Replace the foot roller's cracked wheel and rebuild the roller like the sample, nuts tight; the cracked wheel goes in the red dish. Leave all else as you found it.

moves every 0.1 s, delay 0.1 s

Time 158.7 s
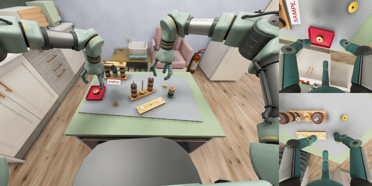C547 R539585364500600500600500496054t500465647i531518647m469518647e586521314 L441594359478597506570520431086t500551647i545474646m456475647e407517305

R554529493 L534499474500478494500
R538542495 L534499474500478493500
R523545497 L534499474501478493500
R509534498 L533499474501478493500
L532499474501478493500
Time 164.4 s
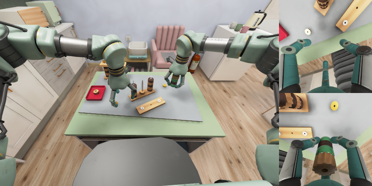C547 R550595363500600500600500496031t500475646i521512646m481511646e596525311 L477594332500600500600500504086t500551647i545474646m456475647e411522310

R448467504
R439482505
R436492506
R435498505
R435501505
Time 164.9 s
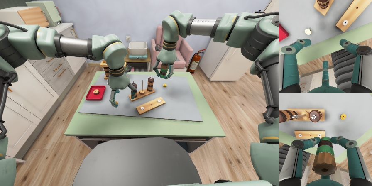C547 R525584366500600500600500496031t500476646i521512646m481511646e576521318 L477594332500600500600500504086t500551647i545474646m456475647e412522310

R438506504
R445512504
R463517502
R480518501
R494512500
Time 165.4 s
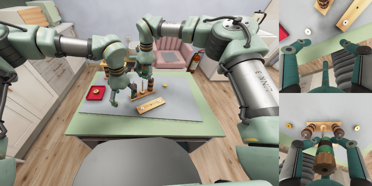C547 R505589368500600499600500496031t500476646i521512646m481511646e558525322 L477594332500600500600500504086t500551647i545474646m456475647e412522310

hold
hold
R501499498
hold
hold
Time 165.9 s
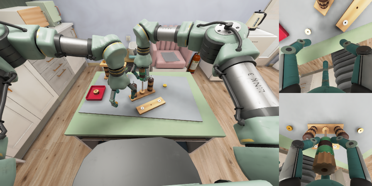C547 R504592368500600500600500496031t500476646i521512646m481511646e558526322 L477594332500600500600500504086t500551647i545474646m456475647e412522310

R501500498
R502502497
R502505497
R501506498
R501506499
R500506499
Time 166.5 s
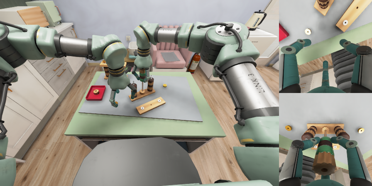C547 R505593368500600500600500496031t500476646i521512646m481511646e559527323 L477594332500600500600500504086t500551647i545474646m456475647e412522310

R500506498
R500506498
R501506498
R501505499
R501506499
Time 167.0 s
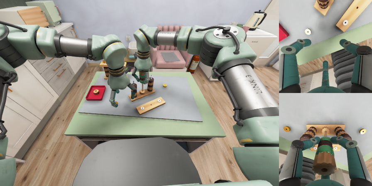C547 R505597368500600500600500496031t500476646i521512646m481511646e559529323 L477594332500600500600500504086t500551647i545474646m456475647e412522310

R500506499
R500506499
R500506498t500512495i485490493m515493494
R501505498
R501506498
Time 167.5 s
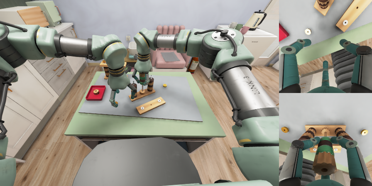C547 R505600368500600500600500496031t500476646i521512646m481511646e559531324 L477594332500600500600500504086t500551647i545474646m456475647e412522310

R501505499
R500506499
R500506499
R500506499
R501506499
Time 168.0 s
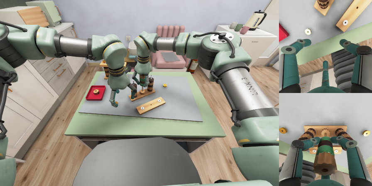C547 R505603368500600500600500496031t500476646i521512646m481511646e559533324 L477594332500600500600500504086t500551647i545474646m456475647e412522310

R501506498
R501506498
R500506498
R500505499
R500505499
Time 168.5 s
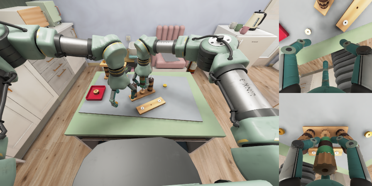C547 R505606368500600500600500496031t500476646i521512646m481511646e559535324 L477594332500600500600500504086t500551647i545474646m456475647e412522310

R500506499
R500506498
R501506498
R501506499
R501506499
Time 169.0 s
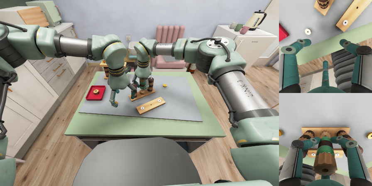C547 R505609368500600500600500496031t500476646i521512646m481511646e559537325 L477594332500600500600500504086t500551647i545474646m456475647e412522310

R500506499
R500505499
R500505499
R501506499
R501506498
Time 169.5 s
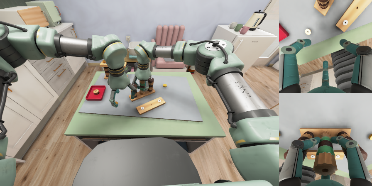C547 R505612368500600500600500496031t500476646i521512646m481511646e559539325 L477594332500600500600500504086t500551647i545474646m456475647e412522310

R501506499
R500506499i484491492m514492493
R500506499
R500505499
R500503498
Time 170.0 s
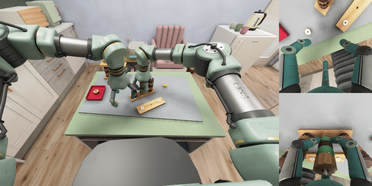C547 R505615368500600500600500496031t500476646i521512646m481511646e559541325 L477594332500600500600500504086t500551647i545474646m456475647e412522310

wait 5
R501498499
hold
hold
R501499498t500506498i492495497m508496497
R501500498t500499500i499500500m501500500
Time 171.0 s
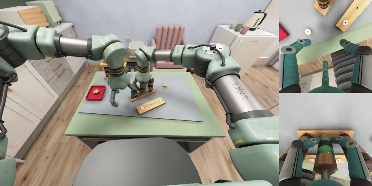C547 R505616368500600500600500496032t500475646i521513646m480511646e559541325 L477594332500600500600500504086t500551647i545474646m456475647e412522310

R501499498t500498500i501501500m499501500
Rt500497500i502501500m498501500
R500498499t500497500i503502500m497502500
R500497499t500493500i507504500m491505500 L502499499500499500500
R500493499t500485500i514508500m484509500 L509499500500492500500
R500487499t500478500i519511500m479512500 L517499502500485500500
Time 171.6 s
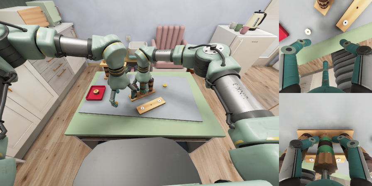C547 R505616368500600500600500496045t500469646i527516647m475514647e559541325 L477594332500600500600500505086t500551647i545474646m456475647e412522310

R501471498 L524498503500479500500
R501455498 L526499504500477500500
R501441498 L527499503501476500500
R502436497500501500500i502501500 L526499503501476500500
R508439493500505500500 L525499503501476500500
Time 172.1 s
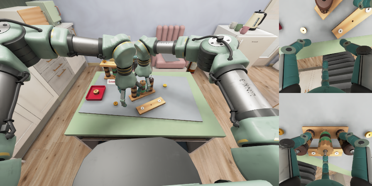C547 R505601368500600500600500496085t500449646i543525647m456525647e559530323 L487594334500600500594500535086t500551647i545474646m456475647e422523313

R517448487500509500500 L524500503500477500500
R532465478500513500500 L522503503500477500500
R545482470500514500500 L521505503500477500500
R553498465500515500500e562500486 L519507502500477500500
R554510465500516500500 L517508502500477500500
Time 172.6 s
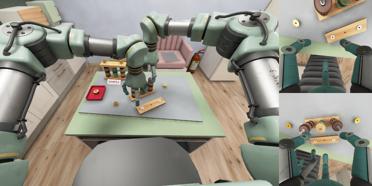C547 R518584359500600501598500479086t500449646i544526647m456525647e576520317 L497596336500600500574500567086t500551647i545474646m456475647e431526316

R544528470499517500500 L514511501500477500500
R531544478499518500500 L511513502500476500500
R516557488499518500500 L508516501500476500500
R506563494500516499500 L506518501500476500500
R501562498500514499500 L504520500501477500500
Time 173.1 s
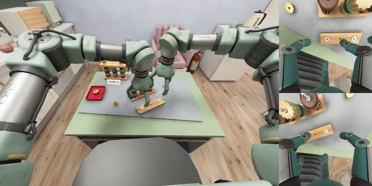C547 R531600351499600500590501457086t500449646i544526647m456525647e591532315 L502602337500600500550500587086t500551647i545474646m456475647e435532318

R499555498500511500500 L503521499501477500500
R499536499500507500500 L501523499501477500500
L500524498500477499500
R499503499 L499526499500479499500
L499525499500482500500
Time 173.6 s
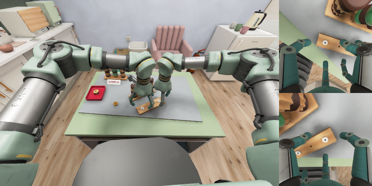C547 R531618351500600500584500446086t500449646i544526647m456525647e590541317 L503612337500600500518500598086t500551647i545474646m456475647e436540320

L499517499500488500500
hold
L499501499
hold
hold
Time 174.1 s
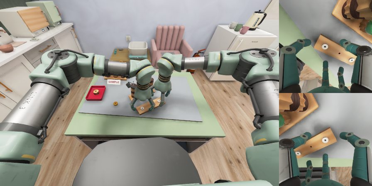C547 R531618351500600500584500446086t500449646i544526647m456525647e590541317 L503617337500600500504500600086t500551647i545474646m456475647e436544320

hold
hold
R499499500
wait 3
R499506498t500505500i497498500m504498500 L500506498t500496500i496502500m504502500
R499513497500501500500i496497500 L500514497t500495500i496503500
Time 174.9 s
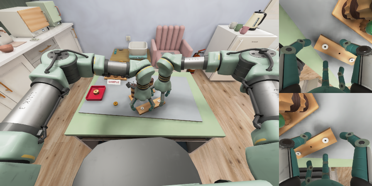C547 R531619351500600500584500446083t500451646i543525647m457525647e590542317 L503618337500600500504500600083t500549647i543475647m457475647e436544320

R500519497t500505500m504498500 L500520497t500495500i496503500m504502500
R500518498t500505500i496498500m504498500 L499519498t500495500i496503500m504502500
R500512498t500505500i496498500m504498500 L499513499t500495500i496502500m504503500
R499506498t500505500i496498500m504497500 Lt500495500i496502500m504503500
R499502498t500505500i496497500m504497500 L500501499t500495500i496502500m504503500
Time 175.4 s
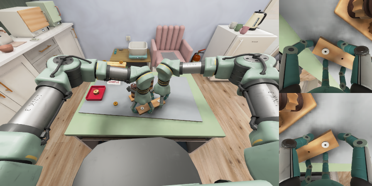C547 R531625350500600500584500446069t500458646i538522647m463521647e590546318 L503625336500600500504500600070t500542647i538478647m463479647e437548320

Rt500505500i496497500m504497500 L500500499t500495500i496502500m505502500
R500500499t500505500i495497500m505498500 Lt500495500i496502500m505502500
R500500499t500505500i495498500m505498500 L499501499t500495500i496502500m505502500
Rt500499500i495498500m501500500 Lt500500499i496502500m500501500
Rt500502499i497499499m503498499 Lt500499500i499500500m501501500
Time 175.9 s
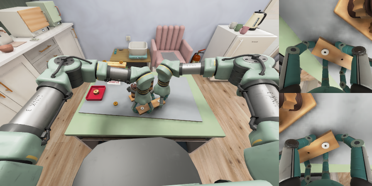C547 R531626350500600500584500446061t500462647i533519647m466520647e590546318 L504625336500600500504500600062t500538647i534480647m466480647e437549320

Rt500506499i494496498m507495498 Lt500495499i496502499m505504498
R499499499t500510498i490494497m511492497 Lt500491498i492505498m510507497
Rt500510498i490494497m511492497 Lt500489497i489507497m513508496
R499495499 L499495499
R499479499 L499479499
R499459499 L500459499m510509497
R499442499m510492497 L500442499
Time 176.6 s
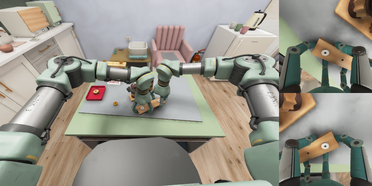C547 R531621350500600500584500446058t500463646i532518646m467520646e590543317 L503621336500600500504500600058t500537646i532481646m468480646e437545320

R498434497 L500434498
R498432498 L499431498
R497432500 L498431501
R493435509 L494435510
R487442520m510490497 L488442520
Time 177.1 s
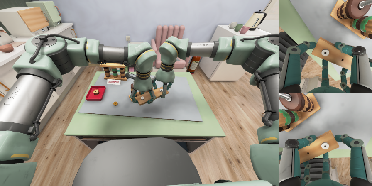C547 R531593351500600500584500446058t500463646i532518646m467520646e590527314 L503593337500600500504500600058t500537646i532481646m468480646e435527317

R479458535 L480457535
R472475547 L474474547t500491498m510510497
R469492553 L471491553
R471503551 L472502551
R478511536 L479511537
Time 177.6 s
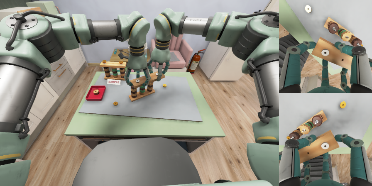C547 R522583368500600499584500446058t500463646i532518646m468520646e570522320 L495582353500600499504501600058t500537646i532481646m468480646e435521315

R487514520 L488515521
R495512507m509490497 L496512507m509511497
L500506501
hold
hold
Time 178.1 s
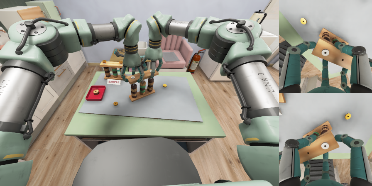C547 R518587375500600500584500446058t500463646i532518646m468520646e564525321 L490587361500600500504500600058t500537646i532482646m468480646e435524316

hold
R499502498 L500501499
R499504498 L500503499
R499506498501499500500i492495498m508489497 L501505499
R500507499 L501506499
R500507499 L501507499
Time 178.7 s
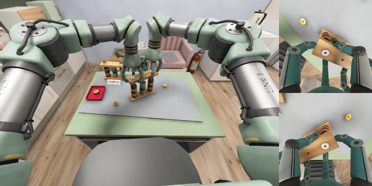C547 R518588376500600500584500446058t500463646i532518646m467519646e564526322 L490588361500600500504500600058t500537646i532482646m468480646e435525316

R499507498500500500500 L501507498
R499507498 L501507498
R499507498 L500507498
R499507498 L500507499
R499508498 L500507499
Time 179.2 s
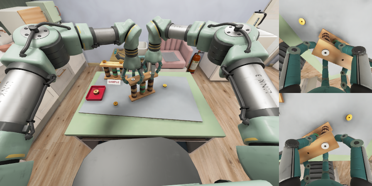C547 R518591376500600500584500447058t500463646i532518646m467519646e565528322 L490591361500600500504500600058t500537646i532482646m468480646e435527317

R499508498 L501506499
R499508498 L501506498
R499507498 L501506498
R499507498 L501507498i492505498m508512497
R499507498 L501507499
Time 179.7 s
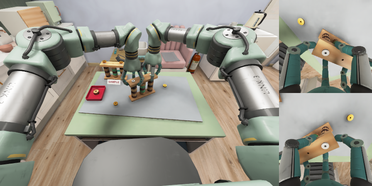C547 R518594376500600500584500446058t500463646i532518646m467519646e565530322 L490593361500600500504500600058t500537646i532481646m468481646e435529317

R499507498 L501507499
R499506498 L500505499
hold
hold
hold
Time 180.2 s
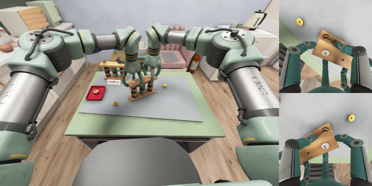C547 R518596376500600500585500447058t500463646i532518646m467519646e565531323 L490596361500600500504500600059t500537646i532481646m468481646e435530318

R500501498t500507498i495496499m507492498 L501501499t500493498i494504498m507508498
R500502498t500502500i498499500m502497500 Lt500498500i498501500m502503500
R500501498t500499500i501500500m499500500 Lt500501500i501500500m499500500
Rt500498500i502501500m498501500 L501500498t500502500i502499500m498499500
R500500498t500497500i503502500m497501500 L501499498t500503500i503498500m497499500
R500497498t500496500i503502500m496502500 L500496498t500504500i503498500m496498500
R500484498t500493500i506504500m494503500 L500485498t500507500i506497500m494497500
R503470499500498500500t500495500 L499473498500499500500m495498500
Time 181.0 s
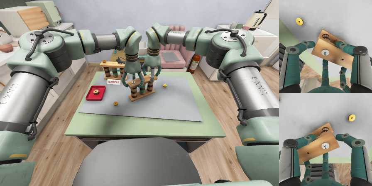C547 R518594375500600500584500446071t500456647i537521647m462522647e565530322 L491594361500600500504500600071t500544647i537478646m462478647e435529317

R513464504500491500500 L497469497500492500500t500504500
R527467510500485500500t500499500 L493473495500485500500t500501500
R543478518500481500500 L485480491500479500500
R553489523500481500500 L477485487500478500500
R555504524500480500500 L467489483500477500500
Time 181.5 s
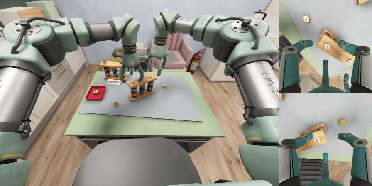C547 R530584381500600500593500464076t500454647i540523646m460523647e568524321 L487584359500600500484500599076t500546647i540477646m460477647e431523315

R552516521500479499500 L461493479500477500500e457501490
R541533516500477499500 L459497478500477500500
R529546511500477499500 L462501479500478500500
R516557506500478500500 L467506482500478500500
R508562502501480500500 L472511485500477500500
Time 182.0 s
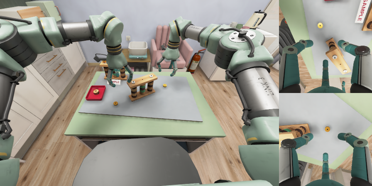C547 R547598388500600499600500495076t500454647i540523646m460523647e572534322 L471584351500600501453500588076t500546647i540477646m460477647e413523311

R502561500501483500500 L477516487499477500500
R500554498501486500500 L481521489499477500500
R500536498 L485526491499477500500
R500517498500496500500 L489530493500477500500
R500503498 L493535495500477501500
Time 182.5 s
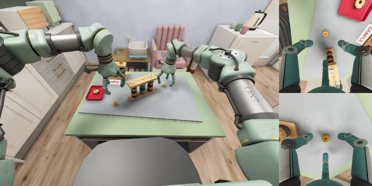C547 R547618389500600500599500513076t500454647i540523646m460523647e573546323 L463593347500600500426500567076t500546647i540477646m460477647e404530308

L496538496500477501500
L498541498500477500500
L499542498500477500500
L500541499500479500500
L500538499500483500500
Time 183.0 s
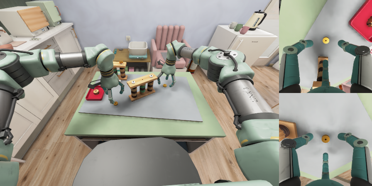C547 R547618389500600500599500513076t500454647i540523646m460523647e573546323 L462611347500600500408500539076t500546647i540477646m460477647e402543310

L500527499501489500500
hold
hold
hold
L500498499500500500500
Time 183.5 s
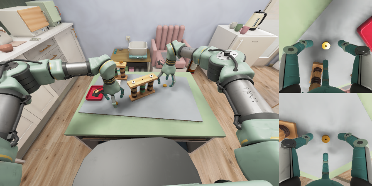C547 R547618389500600500599500513076t500454647i540523646m460523647e573546323 L462618347500600500404500530076t500546647i540477646m460477647e402548310

hold
hold
L501498499
R500499497
hold
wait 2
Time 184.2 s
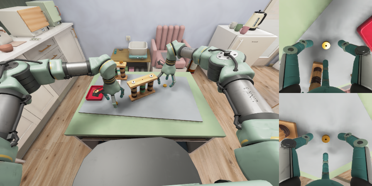C547 R547618388500600500599500513076t500454647i540523646m460523647e573546323 L462617347500600500404500529076t500546647i540477646m460477647e402548310

R501505498t500504500i496498500m504498500 L499506500t500496500i496502500m504502500
R501512499t500512500i490494500m510494500 L498513500t500488500i490506500m510506500
R501518499t500512500i490494500m510494500 L498519500t500488500i490506500m510506500
R500517499t500512500i490494500m510494500 L498518499t500488500i490506500m510506500
R500512498t500512500i490494500m511494500 L499512499t500488500i489506500m511506500
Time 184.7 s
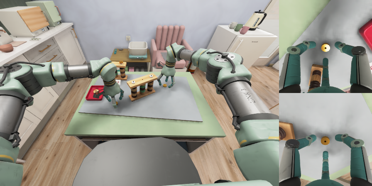C547 R548624389500600500599500513051t500468647i529517647m470517647e572549324 L461623347500600500404500530051t500533647i529483647m471483647e402551310

R500506498t500512500i490494500m511494500 L500506499t500488500i490506500m511506500
Rt500512500i490494500m511494500 L500502499t500488500i489506500m511506500
R500500497t500511500i489494500m511493500 Lt500488500i489506500m511506500
R500500498t500505500i491495500m505497500 L500500499t500498499i497501499m503502499
R500501498t500505500i495497500m505497500 L500500499t500495498i493504497m507504497
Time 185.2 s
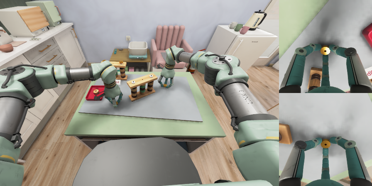C547 R547625389500600500599500513024t500481647i518510647m482511648e572550324 L461625347500600500404500530024t500519647i518489647m482490647e402552310

Rt500503498i497499498m504497498 Lt500492496i490506494m510506494
Rt500507497i494497496m509495496 L500500499
Rt500509496i489494494m513492493 Lt500495498i494504497m506504497
Rt500509496i489494494
hold
